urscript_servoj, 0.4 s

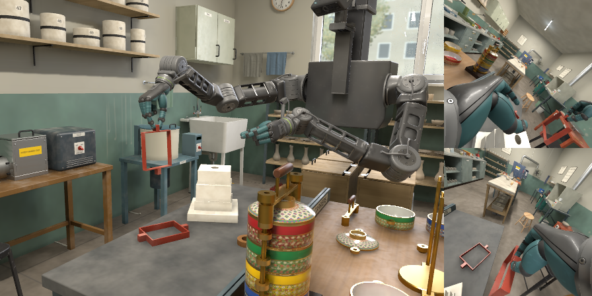R joints 75 34 -44 55 54 -72 18, 764 -345 296, 4 16 -99, 100 -9 3, 3, tips 15 34 124, 16 58 125, 7 45 62, -10 43 56. L joints 41 9 -60 105 -19 -66 136, 585 -125 270, 57 -77 -28, -80 -59 0, 23, tips 15 -20 124, 15 -73 126, 6 -44 74, -10 -40 66. Torso joints 370. Base. Camera 1515 492 424, -78 -60 -18, -61 79 3
servoj([1.3057, 0.5918, -0.7659, 0.9640, 0.9485, -1.2551, 0.3115]) # right
rq_move(248) # right
set_thumb([0.015, 0.034, 0.124]) # right
set_index([0.016, 0.058, 0.125]) # right
set_middle([0.007, 0.045, 0.062]) # right
set_ring([-0.010, 0.043, 0.056]) # right
servoj([0.7176, 0.1623, -1.0514, 1.8319, -0.3271, -1.1604, 2.3803]) # left
rq_move(194) # left
set_thumb([0.015, -0.020, 0.124]) # left
set_index([0.015, -0.073, 0.126]) # left
set_middle([0.006, -0.044, 0.074]) # left
set_ring([-0.010, -0.040, 0.066]) # left
set_torso([0.370])
set_base([0.000, 0.000, 0.0000])

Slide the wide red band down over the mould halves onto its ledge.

servoj([1.2983, 0.6089, -0.6545, 1.0354, 1.1845, -1.3793, 0.0928]) # right
rq_move(255) # right
set_thumb([0.017, 0.047, 0.120]) # right
set_index([0.018, 0.046, 0.120]) # right
set_ring([-0.010, 0.042, 0.056]) # right
rq_move(193) # left
set_index([0.015, -0.074, 0.126]) # left
set_middle([0.006, -0.044, 0.075]) # left
set_ring([-0.010, -0.040, 0.067]) # left
set_base([0.000, 0.000, 0.0003])
